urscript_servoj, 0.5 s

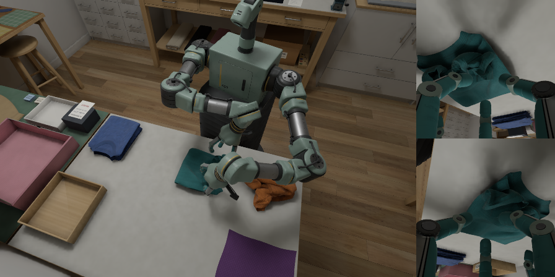R joints 100 -13 -89 97 144 -139 144, 383 101 96, 26 -29 -92, 93 33 16, 44, tips 0 -30 147, 26 15 146, -26 15 147. L joints 80 38 -65 93 -117 112 32, 520 137 90, -6 -40 -91, 96 21 -16, 44, tips 0 30 147, 26 -15 147, -26 -15 147. Torso joints 259. Base. Camera 822 334 863, -49 -32 -81, -55 84 0
servoj([1.7392, -0.2298, -1.5570, 1.6954, 2.5049, -2.4330, 2.5204]) # right
rq_move(176) # right
set_thumb([0.000, -0.030, 0.147]) # right
set_index([0.026, 0.015, 0.146]) # right
set_middle([-0.026, 0.015, 0.147]) # right
servoj([1.3966, 0.6605, -1.1385, 1.6184, -2.0433, 1.9573, 0.5669]) # left
rq_move(176) # left
set_thumb([0.000, 0.030, 0.147]) # left
set_index([0.026, -0.015, 0.147]) # left
set_middle([-0.026, -0.015, 0.147]) # left
set_torso([0.259])
set_base([0.000, 0.000, 0.0000])

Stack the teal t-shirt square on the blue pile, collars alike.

servoj([1.7148, -0.0895, -1.5324, 1.8193, 2.4055, -2.3210, 2.4386]) # right
rq_move(170) # right
set_thumb([0.000, -0.031, 0.147]) # right
set_index([0.027, 0.016, 0.146]) # right
set_middle([-0.027, 0.016, 0.147]) # right
servoj([1.4509, 0.5528, -1.2107, 1.5445, -2.0897, 2.0022, 0.5935]) # left
rq_move(169) # left
set_thumb([0.000, 0.032, 0.147]) # left
set_index([0.028, -0.016, 0.147]) # left
set_middle([-0.028, -0.016, 0.147]) # left
set_base([0.000, 0.000, 0.0004])
